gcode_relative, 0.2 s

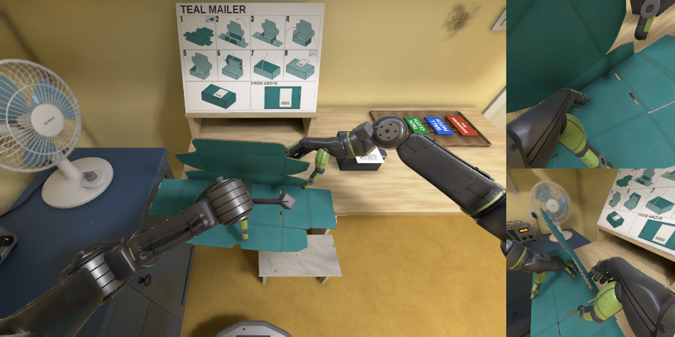R 466 -103 970, -37 52 -77, 77 64 6, 60, tips 15 10 124, 21 85 125, 4 84 125, -13 85 122, -28 86 109. L 411 22 880, -5 -1 -100, -100 0 5, 96, tips 18 27 115, 21 -107 124, 4 -107 125, -13 -107 122, -28 -104 102. Base. Head 0 49. Camera 100 -1 1410, 66 0 -75, 0 -100 0

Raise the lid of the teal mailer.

T1 G91 G1 X12.1 Y1.2 Z7.4 A3.7 B4.8 C-3.9 S58.9
